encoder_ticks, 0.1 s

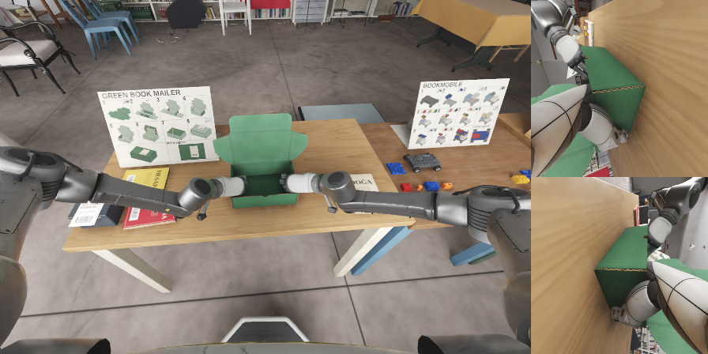R joints 46 49 -85 89 -35 -7 41, 646 -109 21, 73 5 -68, -5 100 2, 8, tips 16 37 134, 24 61 134, 7 63 134, -12 63 132. L joints 61 49 -107 97 -29 -31 49, 636 119 24, 75 15 -65, -11 99 10, 8, tips 16 -37 134, 20 -61 135, 5 -61 134, -11 -60 130. Torso joints 786. Base. Head 0 50. Camera 127 0 680, 64 -1 -77, -1 -100 0
2569,2605,1083,3064,1655,1963,2512,8,16,37,134,24,61,134,7,63,134,-12,63,132,2738,2601,829,3151,1718,1700,2608,8,16,-37,134,20,-61,135,5,-61,134,-11,-60,130,786,0,0,2048,2043,2620

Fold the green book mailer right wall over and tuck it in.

2512,2582,1149,3034,1608,1985,2481,15,16,33,134,25,68,135,7,68,134,-12,69,132,2738,2600,830,3147,1717,1704,2609,13,16,-33,134,20,-66,135,5,-66,134,-11,-66,130,785,0,0,2048,2042,2620
